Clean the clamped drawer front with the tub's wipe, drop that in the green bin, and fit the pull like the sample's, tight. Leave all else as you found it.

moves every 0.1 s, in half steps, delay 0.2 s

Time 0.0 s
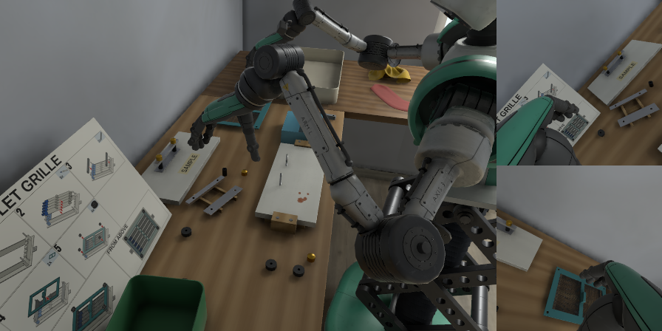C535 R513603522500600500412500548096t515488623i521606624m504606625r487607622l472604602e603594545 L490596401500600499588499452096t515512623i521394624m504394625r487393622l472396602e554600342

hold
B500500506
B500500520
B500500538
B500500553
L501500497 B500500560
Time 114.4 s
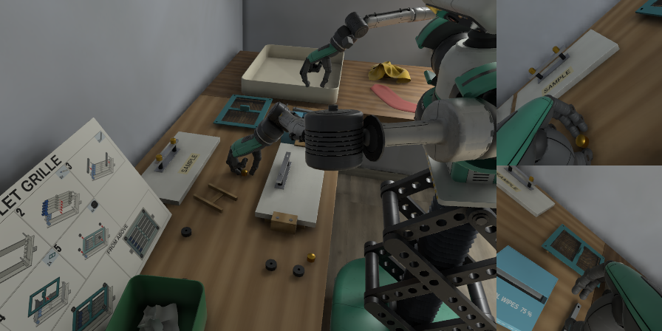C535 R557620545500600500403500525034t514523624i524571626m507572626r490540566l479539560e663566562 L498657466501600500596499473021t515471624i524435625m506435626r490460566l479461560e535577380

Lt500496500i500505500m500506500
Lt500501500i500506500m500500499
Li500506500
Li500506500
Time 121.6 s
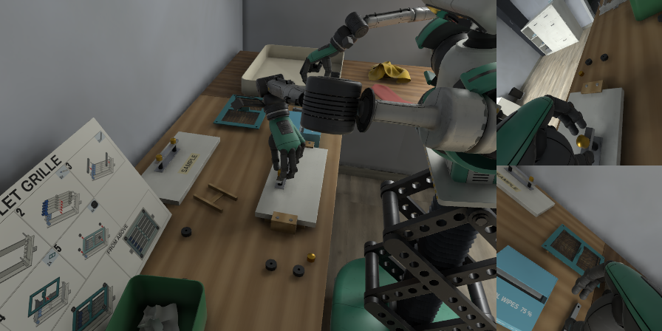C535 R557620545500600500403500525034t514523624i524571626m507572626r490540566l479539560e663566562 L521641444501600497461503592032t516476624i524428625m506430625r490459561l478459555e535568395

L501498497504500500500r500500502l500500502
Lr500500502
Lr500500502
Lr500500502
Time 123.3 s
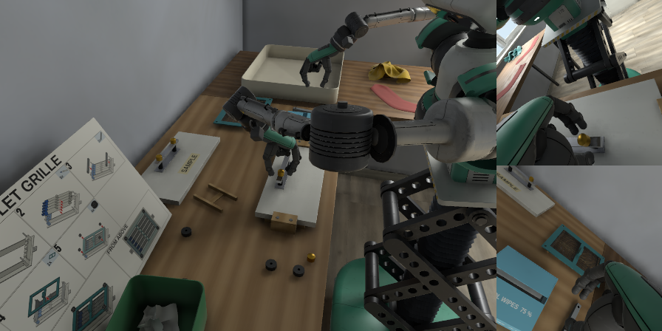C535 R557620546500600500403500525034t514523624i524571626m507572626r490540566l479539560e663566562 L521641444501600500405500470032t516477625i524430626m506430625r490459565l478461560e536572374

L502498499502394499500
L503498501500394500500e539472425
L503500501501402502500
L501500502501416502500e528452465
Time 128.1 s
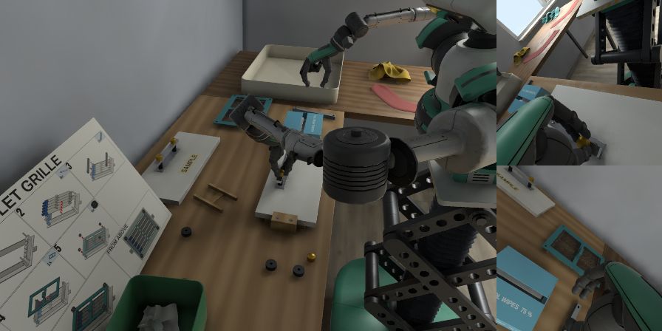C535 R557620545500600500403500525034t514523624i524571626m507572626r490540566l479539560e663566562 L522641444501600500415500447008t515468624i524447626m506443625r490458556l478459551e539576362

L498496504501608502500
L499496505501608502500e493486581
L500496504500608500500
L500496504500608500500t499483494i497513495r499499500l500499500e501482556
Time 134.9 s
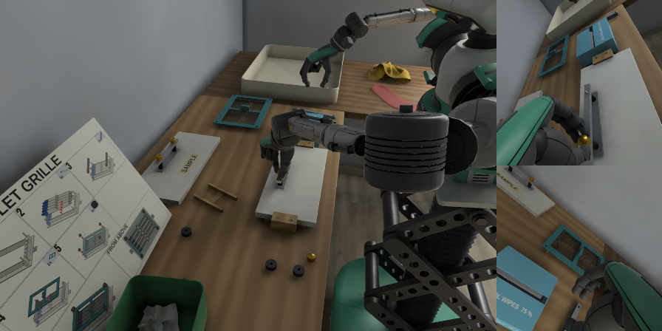C535 R557620545500600500403500525034t514523624i524571626m507572626r490540566l479539560e663566562 L522640444501600499509499400009t515467624i523441625m505443625r490458556l478459551e548560347

L504498502502596499500e467538550
L504498502502606499500
L504498502500608500500e462518584
L504498502500608500500
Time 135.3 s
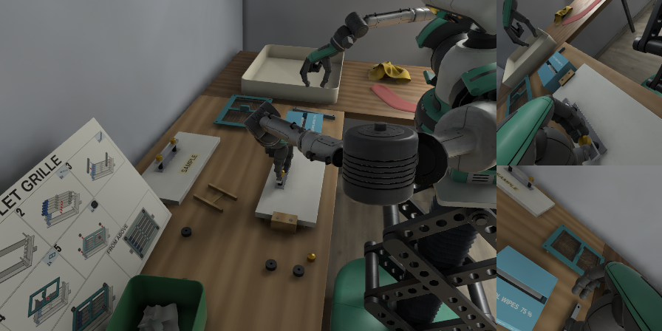C535 R557620545500600500403500525034t514523624i524571626m507572626r490540566l479539560e664566562 L521641444501600500450500413009t515466624i523441625m505443625r490458556l478459551e544569352

L504498502500608500500e471508595
L504498502499610498500
L504498502497610499500e486496593
L503498501498608501500
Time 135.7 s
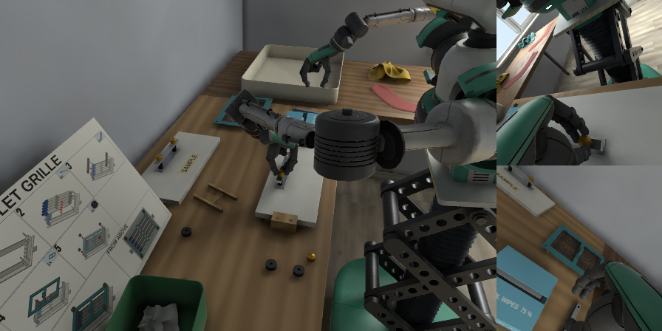C535 R557620545500600500403500525034t514523624i524571626m507572626r490540566l479539560e663566562 L522641444500600501404501473009t515466624i523441625m505443625r490458556l478459551e537572369

L503498501498608501500e497490572
L503498501498608501500
L503498501498608501500t500484495i499508497m500506497r500499500e502482550
L503498501498594501500t500493498i499504499m500503499
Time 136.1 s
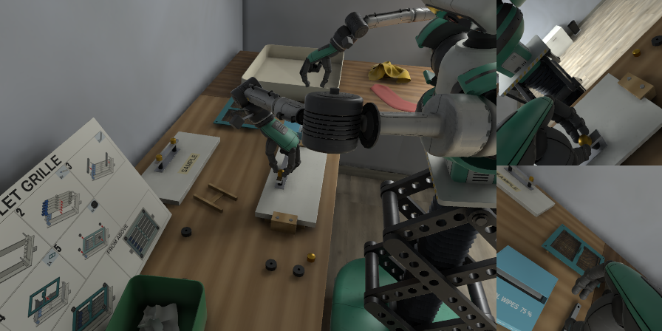C535 R557620545500600500403500525034t514523624i524571626m507572626r490540566l479539560e663566562 L522641445501600501413500549009t515466624i524441625m506444625r490458556l478459551e535572386

L502498499497574502500t500501500i499500500m500500499r500501500
L502498499497546502500t500501500i500499500m500499500r500501500
L502498499498520501500t499502500i500499500m500498500
Lt499502500i500498500m500498500
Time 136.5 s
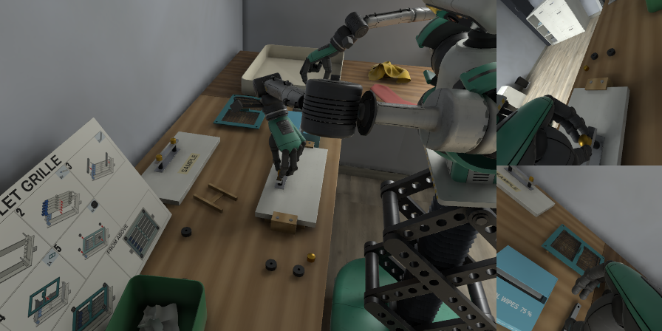C535 R557620546500600500403500525034t514523624i524571626m507572626r490540566l479539560e663566562 L522641445501600501457500590012t516468624i523440626m505443625r490458556l478459551e535569393

Lt499503500i500496500m500496500
Lt500508500i500491500m500489500r500500503l500500503
Lt500506500r500501504l500501503
Lt500504500r500501507l501502506
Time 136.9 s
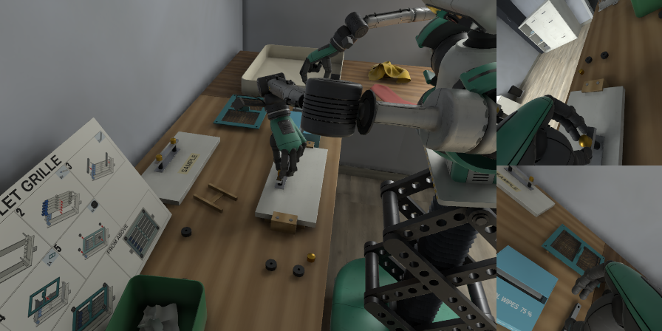C535 R557620545500600500403500525034t514523624i524571626m507572626r490540566l479539560e663566562 L522640445501600500461500592018t515471624i524436626m506439625r490458556l478459551e535568393

hold
L500500500500484500500m501499500r500500504l500500503
L500500500500460500500l500500502
L500500500500432500500r500500502e498510489
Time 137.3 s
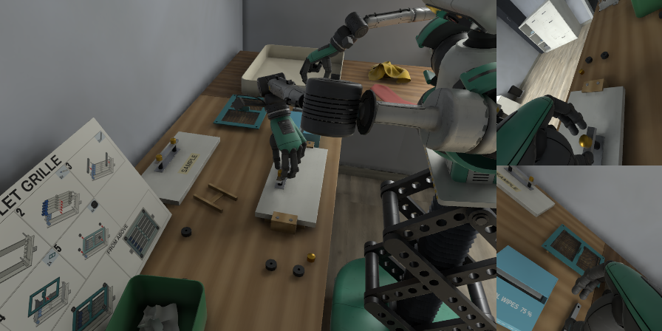C535 R557620545500600500403500525034t514523624i524571626m507572626r490540566l479539560e663566562 L522640445501600500460500592031t515476624i524430626m506430625r490459564l479461557e535568393

L500498500500410500500
L500498500500398500500l500500501e498512462
L499500498499394498500
L499498498499394498500e504508432
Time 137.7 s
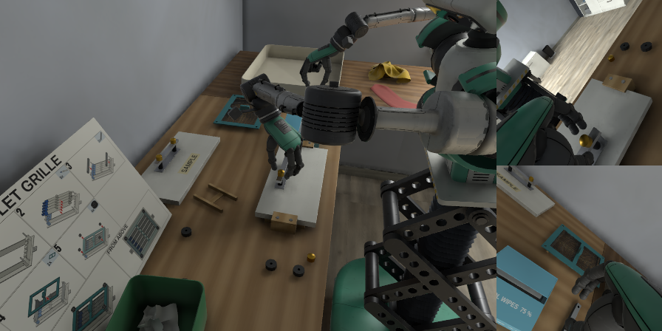C535 R557620546500600500403500525034t514523624i524571626m507572626r490540566l479539560e663566562 L522640445500600500419500558032t515477624i524430626m507430625r490459566l479461559e535571391

L499500498502394499500
L500498500502394499500e514498410
L502500499500394500500
L502498499500394500500e528490404
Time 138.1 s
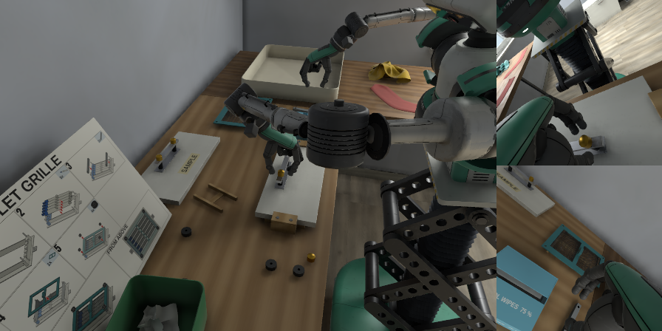C535 R557620546500600500403500525034t514523624i524571626m507572626r490540566l479539560e663566562 L522641445501600500401501484032t515477624i524430626m507430625r490459566l478461560e535573378

L502498499500392500500
L499498498501392502500e539480413
L502500499501394502500
L502498499503406501500e534468447
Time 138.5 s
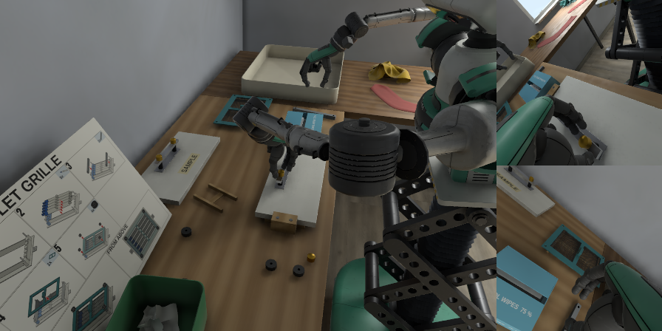C535 R557620545500600500403500525034t514523624i524571626m507572626r490540566l479539560e663566562 L522641445501600499441500419032t515477624i524430626m507430625r490459566l478461560e540571359

L503500501501420502500e525452468
L500500500500428500500
L500500500500432500500
L502500499500434500500e507486491
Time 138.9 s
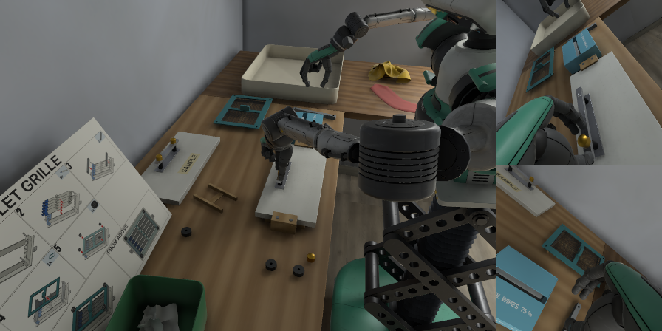C535 R557620545500600500403500525034t514523624i524571626m507572626r490540566l479539560e663566562 L522641444501600499502499400032t515477624i524430626m507430625r490459566l478461560e547564347

Re498502501 L503500501500436500500e503520486
L500500500500432500500e501548486
L497498499500418500500e492558498
L497500499498404501500
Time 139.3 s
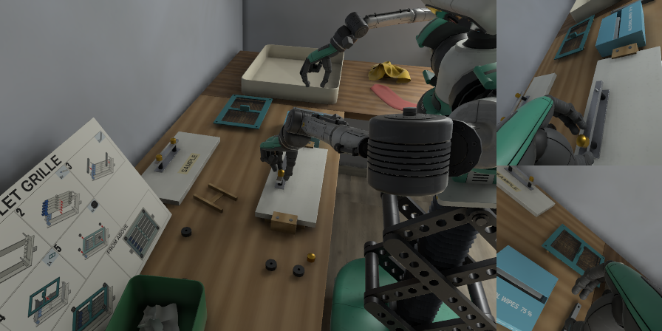C535 R557620545500600500403500525034t514523624i524571626m507572626r490540566l479539560e663567562 L522641444502600500547499412032t515477624i524430626m507430625r490459566l478461560e549561346

L498500501499396503500
L497494502499392503500t500496500i500504500m500503500
L500500500498392501500t500495500i500506500m500504500
L500500500498392501500t500495500i500506500m500504500e459512599
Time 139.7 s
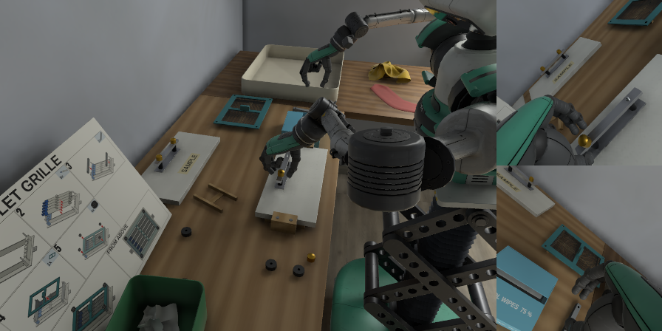C535 R557620545500600500403500525034t514523624i524571626m507572626r490540566l479539560e664567562 L522641444501600500593499462032t515476624i524430626m507430625r490459566l478461560e545569350

L500500500497394499500t500496500i500506500m500504500
L503500501497398499500t500496500i500506500m500504500e476504596
L504502500497414499500t500499500i500506500m500504501e484478582
L501498502497436499500t500502500i500506500m500504501e493460565
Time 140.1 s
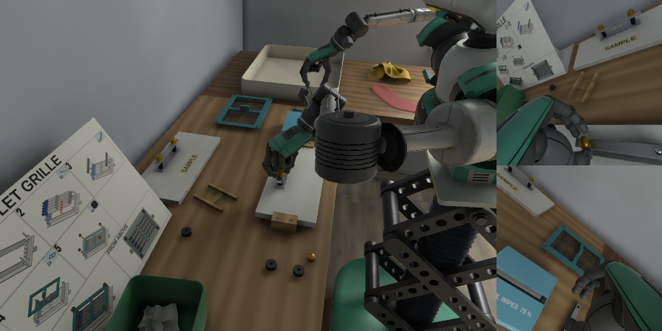C535 R557620545500600500403500525034t514523624i524571626m507572626r490540566l479539560e664567562 L522640444501600501593499538019t515471624i524438626m506435625r490459566l478461560e537573368

L500498500497466499500m500505500
L502498499499488498500i500501499m500506499
Lm500506499
Lt501494499i499505499m500502499
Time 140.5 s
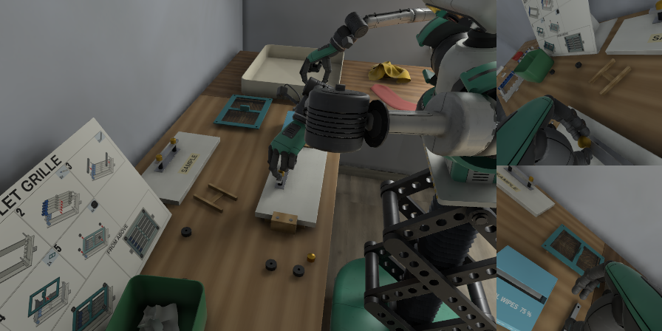C535 R557620546500600500403500525034t514523624i524571626m507572626r490540566l479539560e663567562 L522640445500600500571500570015t515472624i524443626m507441626r490459566l478461560e535568381

Lt501487497i498509498m499505497r500500498l501500498
Lt502482494i498512496m499507495r500500497
L501500502500506500500t502483495i497512496m499508496r500500497l501500497
L500500500500526500500t502483495i497513496m500508497r500500497
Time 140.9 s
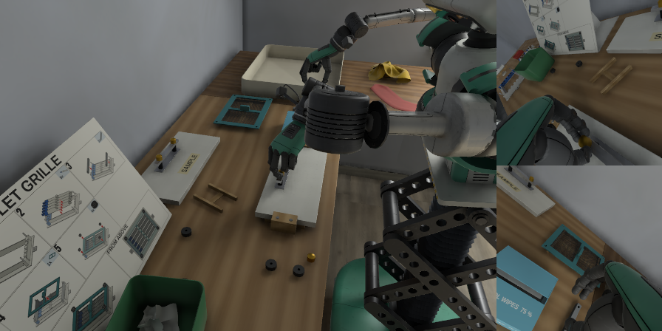C535 R557620545500600500403500525034t514523624i524571626m507572626r490540566l479539560e663567562 L522641444501600500571499570010t515468624i524443626m506443625r490459565l479461559e535568381

L500498500500552500500i497513495r500500497l500500498e505480466
L500500500500578500500r500500497l500500498
L500500500500596500500r500500497l500500498e518472421
L500500500503604501500
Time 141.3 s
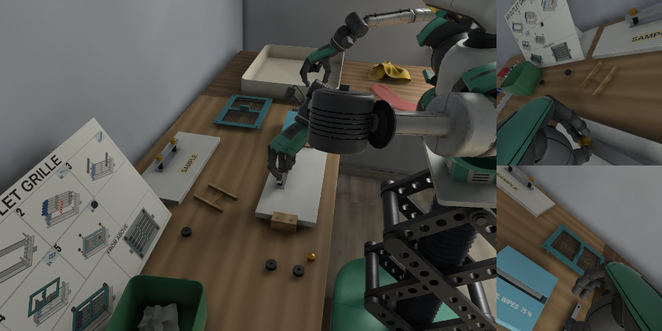C535 R557620545500600500403500525034t514523624i524571626m507572626r490540566l479539560e663567562 L522641445501600500587499549009t515468624i524444626m506443625r490459561l479461556e536567378

L500500500503606501500t502483494r500499497l500499498e535486404
L502500499500606500500
L502500499500606500500
L502500499502602499500r499499499l500499498e539496432
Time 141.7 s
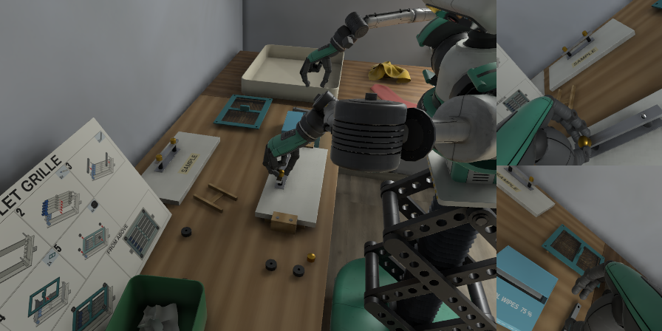C535 R557620545500600500403500525034t514523624i524571626m507572626r490540566l479539560e664567562 L522641445501600500597499476009t515468624i525444626m507444625r490459558l479460553e541562360

L502500499502598499500e527474463
L502500499502584499500
L502500499502570499500r500499499
L500500500502562499500
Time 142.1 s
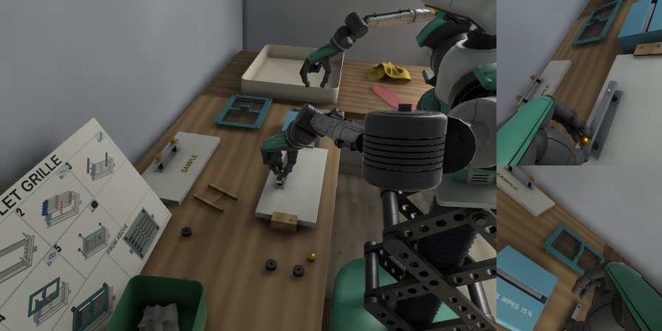C535 R557620545500600500403500525034t514523624i524571626m507572626r490540566l479539560e663567562 L522641445501600499556499417009t515467624i525444626m507443625r490458557l478459551e548560347

L500500500500562500500e495530499
L502500499500566500500
L502498499502570499500
L502498499502580499500
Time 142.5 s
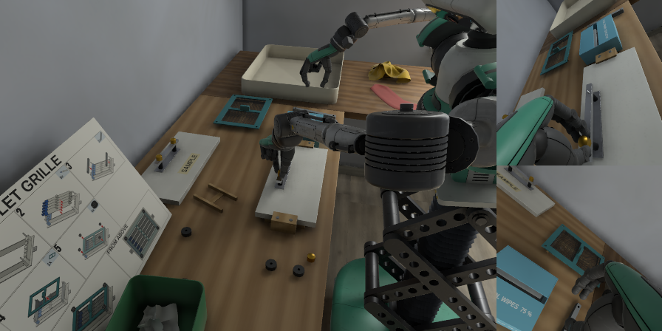C535 R557620545500600500403500525034t514523624i524571626m507572626r490540566l479539560e663567562 L522641445500600499514499401009t515468624i525444626m507443625r490457556l478459551e548560347

L502498499500594500500e470534544
L502498499500604500500
L500498500502606499500e464518576
L500498500503606501500
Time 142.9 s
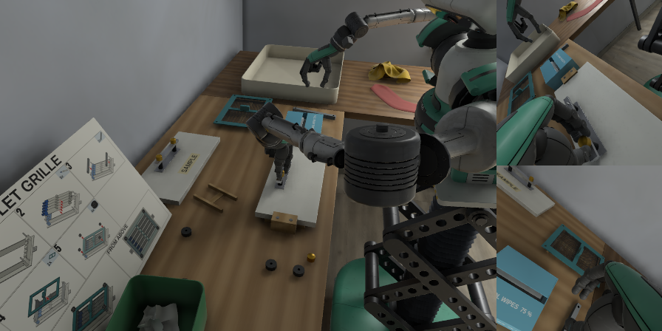C535 R557620546500600500403500525034t514523624i524571626m507572626r490540566l479539560e664567562 L522641445501600499454500411009t515468624i525444626m507443625r490457556l478459551e544569351

L500498500501608502500e470506593
L500498500501608502500
L500498500498608501500e485496591
L500498500499606503500
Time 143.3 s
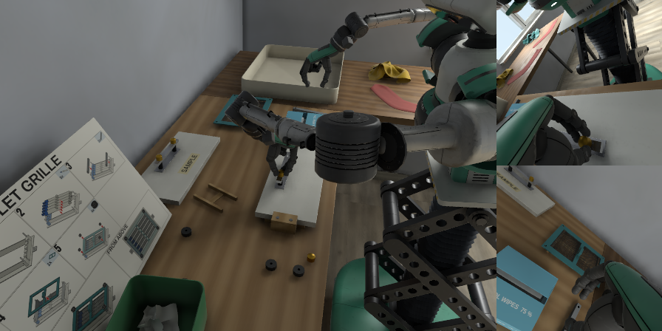C535 R557620545500600500403500525034t514523624i524571626m507572626r490540566l479539560e663567562 L522641445501600501405501469009t515468624i525444626m507444625r490457556l478459551e537573368

L500498500499606503500e494490576
L500498500499608503500
L500498500499608503500e501480553
L498498501499598503500t501490497i498507497m500503498
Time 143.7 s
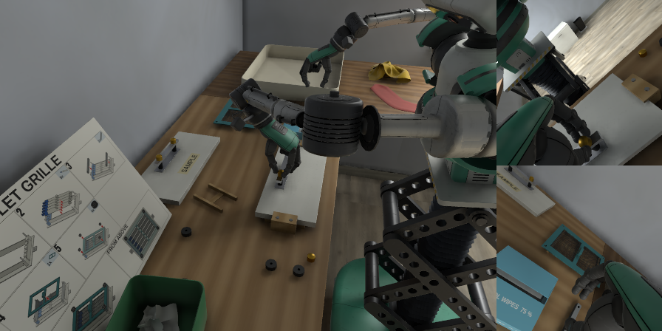C535 R557620545500600500403500525034t514523624i524571626m507572626r490540566l479539560e663567562 L522641444502600501410501544009t516468624i525444626m507444625r490457556l478459551e535573385

L500498500499580503500t500499500i500501500m500501500
L500498500499556503500t500501500i500499500m500499500
L498498501499528503500t499502500m500499500
Li499499499m500498499
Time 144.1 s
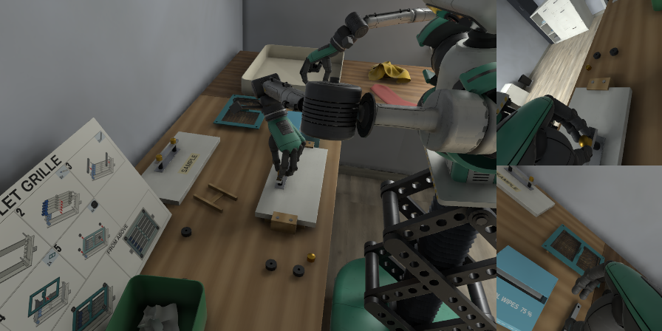C535 R557620545500600500403500525034t514523624i524571626m507572626r490540566l479539560e663567562 L522641444502600500455501589011t517469624i525442626m507443625r490457556l478459551e535570393

Lt499503500i499499500m500497500
Lt500507500i499489499m500489500r500502502l500501502
Lt500508500i499485499m500486500r500502506l500502505
Lt500505500i499490499m500491500r500500505
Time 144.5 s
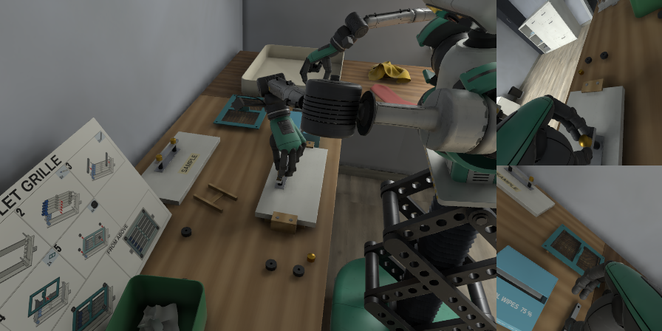C535 R557620545500600500403500525034t514523624i524571626m507572626r490540566l479539560e664567562 L522641445501600500461500592017t515472624i525439626m507440625r490457556l478459551e535569394

Lt500501500i500498500m500498500r500500503
L502500499500498500500i500502500r500500502l501500502
L502500499500478500500r500500502e499500498
L500500500500454500500r500500502l501500502
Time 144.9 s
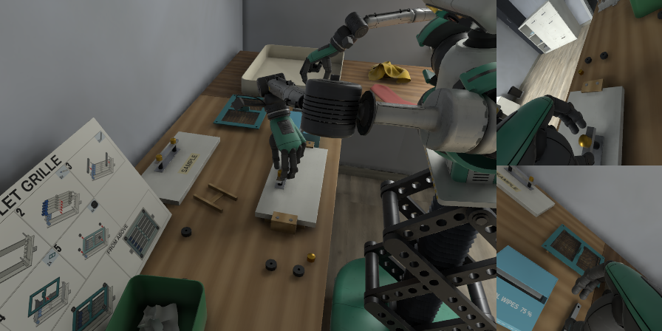C535 R557620546500600500403500525034t514523624i524571626m507572626r490540566l479539560e664567562 L522641445501600500461500592034t515478624i524428625m507429625r490459562l478461556e535569394

L497500499500426500500r500500502l500500502
L499498498500406500500r500500502e499514471
L499498498500398500500l500500502
L500498500500396500500r500501501e501508443
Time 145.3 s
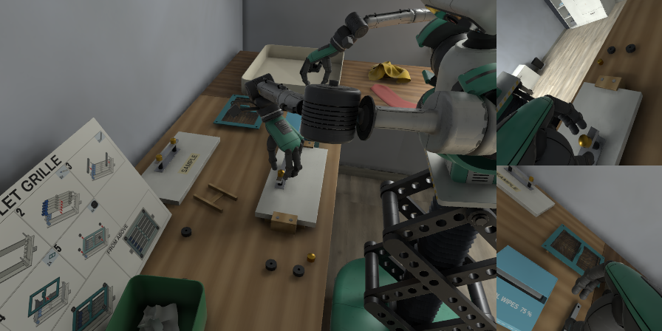C535 R557620546500600500403500525034t514523624i524571626m507572626r490540566l479539560e664567562 L522641445501600500428501570033t515477624i524429625m507430625r490459564l479461558e535571392

L502502499500394500500r500501501
L500500500502394499500e506504421
L500498500502394499500
L501498497500394500500e521496408
